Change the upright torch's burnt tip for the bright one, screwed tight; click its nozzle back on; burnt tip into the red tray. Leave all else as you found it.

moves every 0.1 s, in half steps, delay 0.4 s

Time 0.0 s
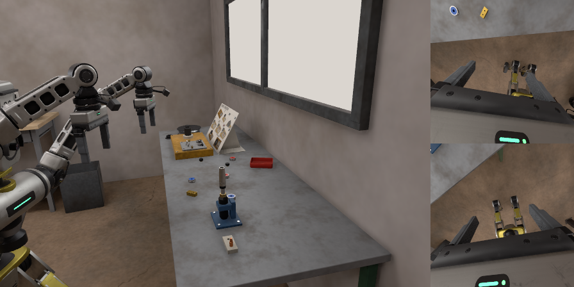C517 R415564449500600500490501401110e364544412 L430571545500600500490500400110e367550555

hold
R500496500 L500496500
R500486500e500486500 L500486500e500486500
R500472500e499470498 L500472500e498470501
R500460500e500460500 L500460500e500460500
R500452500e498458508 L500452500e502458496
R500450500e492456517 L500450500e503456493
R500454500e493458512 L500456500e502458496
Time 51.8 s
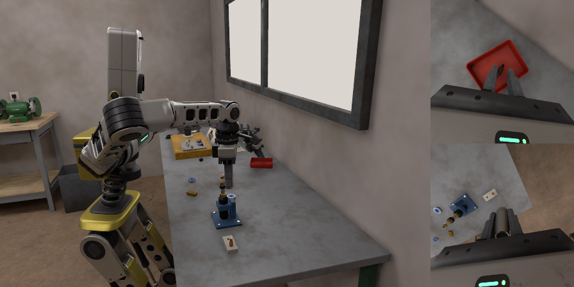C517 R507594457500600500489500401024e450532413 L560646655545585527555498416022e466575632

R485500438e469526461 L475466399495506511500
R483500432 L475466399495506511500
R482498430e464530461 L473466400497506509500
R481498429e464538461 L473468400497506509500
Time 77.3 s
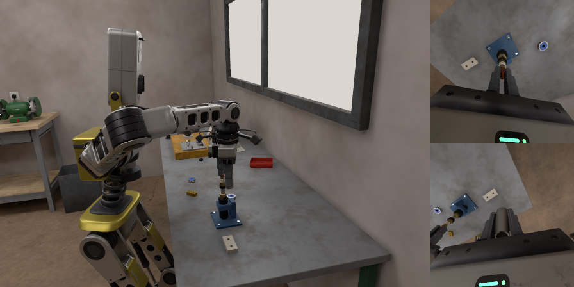C517 R508594457500600500489500401024e452537411 L503612517500600500568500574010e495568588

hold
L500500500500498500510
L500500500500492500500
L500500500500470500500
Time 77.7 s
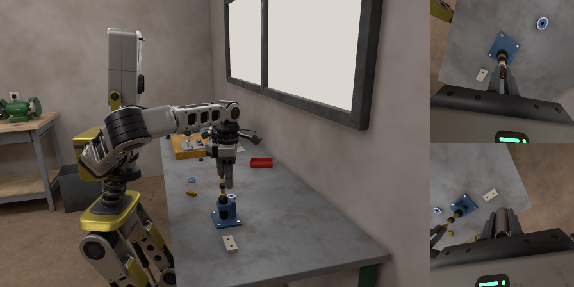C517 R508594457500600500489500401024e452537411 L503613517500600500585500553010e495567588

L500500500500446500500
L500500500500420500500
L500500500500402500500
L500500500500394500500e499492503
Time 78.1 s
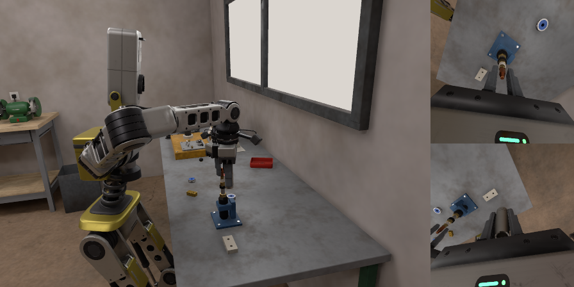C517 R508594457500600500489500401024e452537411 L503613517500600500579500561020e495567588

L500500500500392500500
L498500501500392500500
L498500501500392500500e498488501
L500500500500392500500
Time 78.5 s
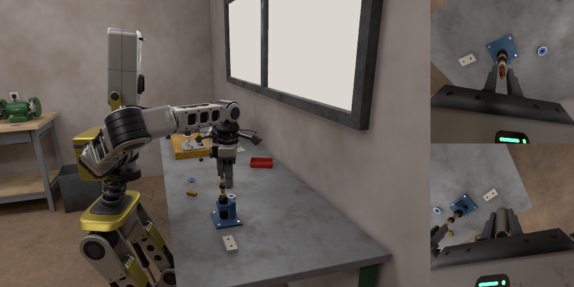C517 R508594457500600500489500401024e452536411 L503613517500600500521500598020e495567588

L500500500500392500500
L500500500500392500500
L500500500500392500500e498488501
L500500500500392500500
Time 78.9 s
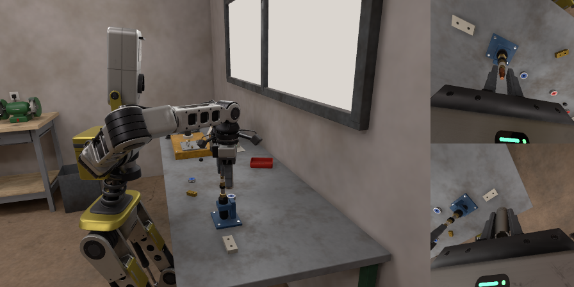C517 R507594457500600500489500401024e452536411 L503613517500600500442500581020e495565588

L500498500500392500500
L500500500498392501500
L500500500498392501500e498490501
L500500500500392500500
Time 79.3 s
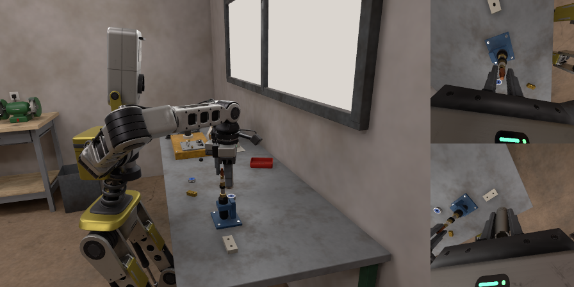C517 R508594457500600500489500401024e452536411 L503613517500600500401500512020e495563588

L500500500500392500500
L500500500500394500500
L500500500500392500500e497484499
L499500498500392500500
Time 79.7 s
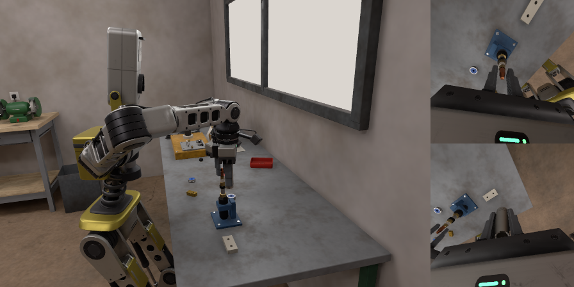C517 R508594457500600500489500401024e452536411 L503612517500600500425500434020e494561589

L500500500500392500500
L500500500498392501500
L500500500498392501500e497486502
L500500500500392500500
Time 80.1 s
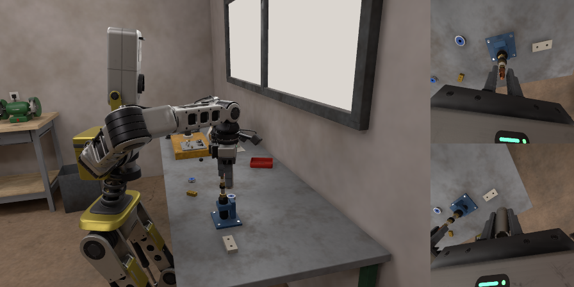C517 R507594457500600500489500401024e452536411 L503613517500600500497500400020e494559588

L500498500500400500500
L500500500500438500500
L501500502500480500480
L500500500500500500500
